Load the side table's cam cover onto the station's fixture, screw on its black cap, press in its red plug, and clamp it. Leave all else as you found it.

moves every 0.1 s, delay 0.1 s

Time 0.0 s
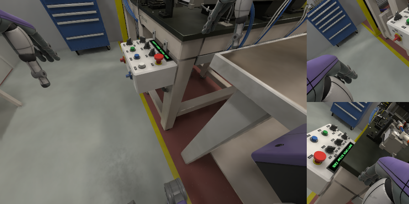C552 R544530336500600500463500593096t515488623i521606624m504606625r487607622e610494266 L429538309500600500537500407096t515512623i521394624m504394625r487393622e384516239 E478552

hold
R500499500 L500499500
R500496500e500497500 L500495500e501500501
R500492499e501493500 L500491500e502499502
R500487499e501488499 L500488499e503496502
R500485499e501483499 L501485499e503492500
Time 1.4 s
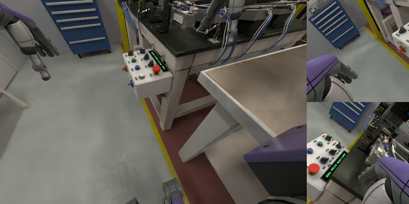C552 R542529341500600501463499593096t515488623i521606624m504606625r487607622e608493270 L427537314500600501537501407096t515512623i521394624m504394625r487393622e386523244 E478552

R500479500e499477498 L500479500e504481499
R500480500e499478499 L500480500e503482499
R500481500e499478499 L500481500e503483499
R500479500e499477499 L500480500e503482500
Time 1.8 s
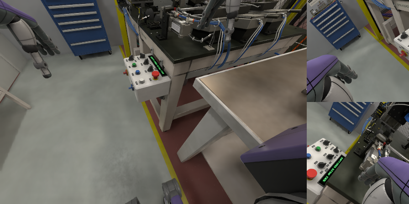C552 R541529343500600501463499593096t515488623i521606624m504606625r487607622e607492271 L426537316500600501537501407096t515512623i521394624m504394625r487393622e386524246 E478552

R500478500e499477499 L500478500e503481500
R500478501e499477499 L500478500e503481500
R500478501e499476499 L500477500e503481500
R500479500e499477498 L500479500e503481500
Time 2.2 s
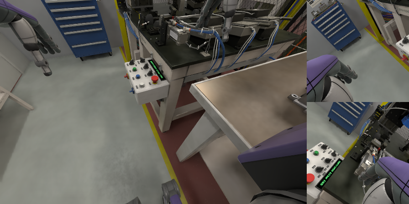C552 R540529345500600501463499593096t515488623i521606624m504606625r487607622e605491273 L425537318500600501537501407096t515512623i521394624m504394625r487393622e387525248 E478552

R500478500e499478498 L500479500e503481500
R500480500e499479499 L500480500e503482500
R500479500e499478499 L500479500e503482500
R500478500e499477498 L500478500e503481500
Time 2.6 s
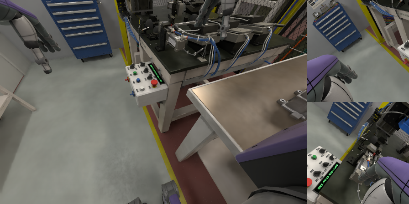C552 R540528347500600501463499593096t515488623i521606624m504606625r487607622e604490274 L424537320500600501537501407096t515512623i521394624m504394625r487393622e387526249 E478552

R500478500e499477498 L500478500e503480500
R500479500e500478498 L500479500e503480499
R500480500e500479498 L500480500e503481499
R500479500e500478498 L500479500e503481499
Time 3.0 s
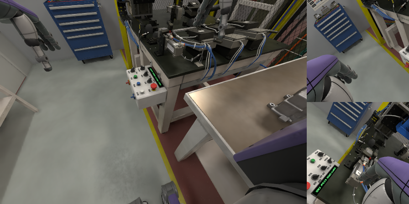C552 R539528349500600501463499593096t515488623i521606624m504606625r487607622e603489275 L424537321500600501537501407096t515512623i521394624m504394625r487393622e388527251 E478552

R500478499e500477497 L500478500e503480498
R500479500e500476497 L500479500e503480498
R500479500e499476497 L500479500e503480497
R500479500e499477497 L500479500500500501500e504481498
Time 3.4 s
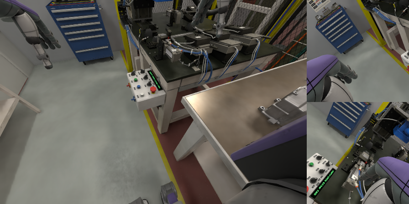C552 R538528351500600501463499593096t515488623i521606624m504606625r487607622e602489277 L423537324500600501537501407096t515512623i521394624m504394625r487393622e388527253 E478552

R500479500501500501500e500477497 L500478500501500501500e504480497
R500480499e500475497 L501479499e504480496
R500477499e499472496 L500477499e505477495
R500477500e498471497 L500478500e505477494
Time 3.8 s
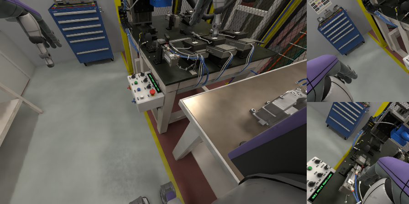C552 R537529354499600501463498593096t515488623i521606624m504606625r487607622e600488279 L421537327499600502537502407096t515512623i521394624m504394625r487393622e388529255 E478552

R500479500e497472497 L500480500e506478494
R500479500e497472496 L500479500e507478494
R500480500e497472496 L500480500e508480494
R500484500e496474497 L500485500e509482492
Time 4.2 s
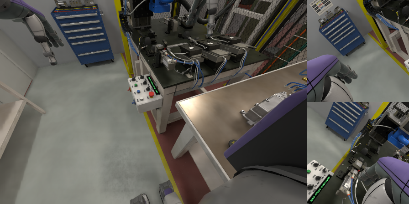C552 R535530359499600501463498593096t515488623i521606624m504606625r487607622e597487282 L419539332499600502537502407096t515512623i521394624m504394625r487393622e389530257 E478552

R500488501e495474497 L500488501e509483490
R500493501499500499500e496481499 L499493501499500500500e508489493
R500498501e496491501 Le506497498
R500501502 L500503501499500499500
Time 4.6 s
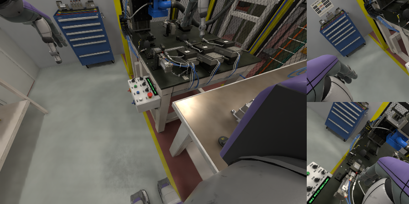C552 R531534367500600501463499593096t515488623i521606624m504606625r487607622e592486289 L416543340499600501537501407096t515512623i521394624m504394625r487393622e390532262 E478552

R500499501 L500500501
hold
hold
hold
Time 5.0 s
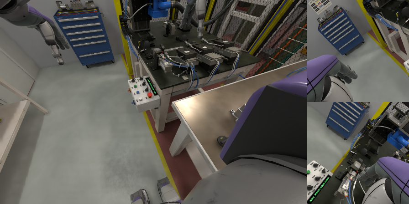C552 R531536368500600500463500593096t515488623i521606624m504606625r487607622e591486290 L416544340500600500537500407096t515512623i521394624m504394625r487393622e390533262 E478552

R500499500
B499500497
B498501491
B497502483
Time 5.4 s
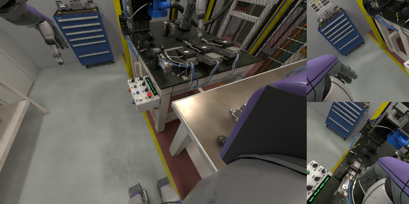C552 R531535368500600500463500593096t515488623i521606624m504606625r487607622e591486290 L416544340500600500537500407096t515512623i521394624m504394625r487393622e390533262 E478552

B496503476
B494503469
B493504462
B492504456
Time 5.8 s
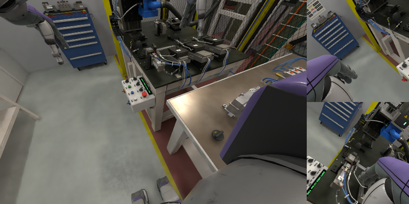C552 R531535368500600500463500593096t515488623i521606624m504606625r487607622e591486291 L416544340500600500537500407096t515512623i521394624m504394625r487393622e390533261 E478552

B491505450
B489506445
B488507438
B488507434
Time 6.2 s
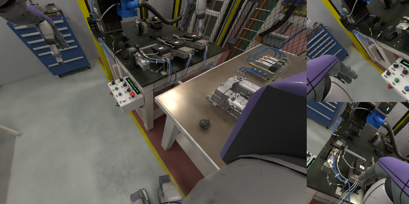C552 R531535368500600500463500593096t515488623i521606624m504606625r487607622e590486292 L416544340500600500537500407096t515512623i521394624m504394625r487393622e389533260 E478552

B487508429
B486508425
B486509421
B485509418
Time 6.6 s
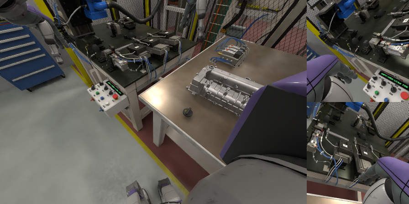C552 R531535368500600500463500593096t515488623i521606624m504606625r487607622e590486293 L416544340500600500537500407096t515512623i521394624m504394625r487393622e389533260 E478552

B484509415
B484509416
B484510413
B485510413
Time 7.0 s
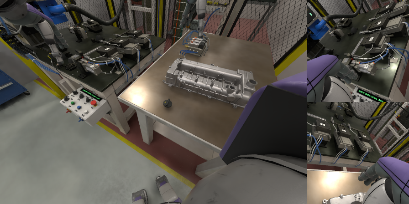C552 R531535368500600500463500593096t515488623i521606624m504606625r487607622e589486293 L416544340500600500537500407096t515512623i521394624m504394625r487393622e389533260 E478552

B485510413
B484510413
B484509415
L500499499 B485509419
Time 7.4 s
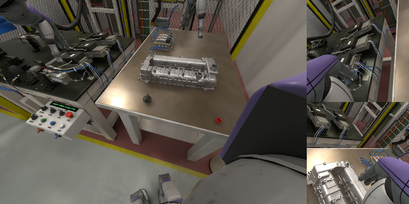C552 R531535368500600500463500593096t515488623i521606624m504606625r487607622e589486293 L416544340500600500537500407096t515512623i521394624m504394625r487393622e389533260 E478552

B486509421
B486508422
B486508426
B487507430
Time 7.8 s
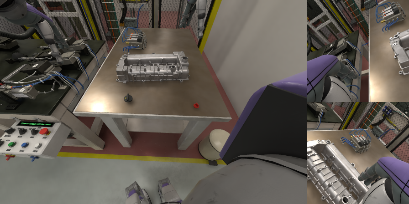C552 R531535368500600500463500593096t515488623i521606624m504606625r487607622e590486293 L416544340500600500537500407096t515512623i521394624m504394625r487393622e389533260 E478552

B488507435
B489506440
B490506445
B491505453
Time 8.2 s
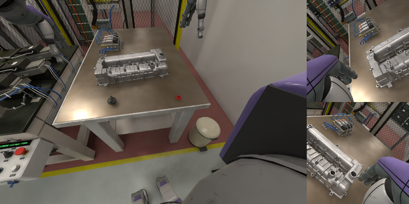C552 R531535368500600500463500593096t515488623i521606624m504606625r487607622e590486292 L416544340500600500537500407096t515512623i521394624m504394625r487393622e389533261 E478552

B492504459
B494504466
B495503472
B496502480
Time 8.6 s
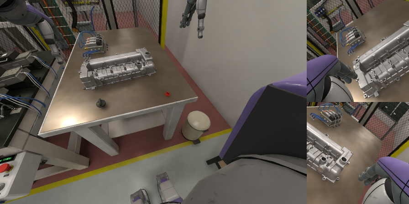C552 R531535368500600501463499593096t515488623i521606624m504606625r487607622e591486291 L416544340500600500537500407096t515512623i521394624m504394625r487393622e390533261 E478552

B497501487
B499501493
hold
hold
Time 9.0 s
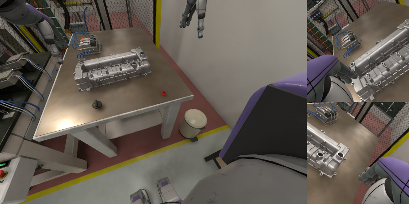C552 R531535368500600501463500593096t515488623i521606624m504606625r487607622e591486290 L416544340500600500537500407096t515512623i521394624m504394625r487393622e390533262 E478552

hold
hold
hold
E505497
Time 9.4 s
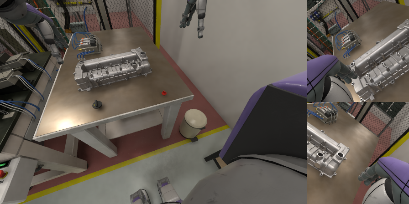C552 R531535368500600500463500593096t515488623i521606624m504606625r487607622e591486290 L416544340500600500537500407096t515512623i521394624m504394625r487393622e390533262 E478552

E525485
E552470
E572459
E570460
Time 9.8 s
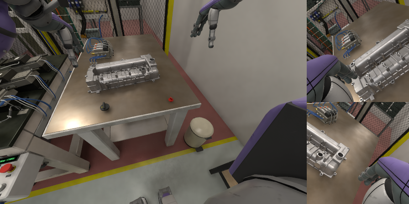C548 R547536362500600500474500597096t515488623i521606624m504606625r487607622e598487277 L430545348500600500526500403096t515512623i521394624m504394625r487393622e394534273 E485548

E549472
hold
hold
hold
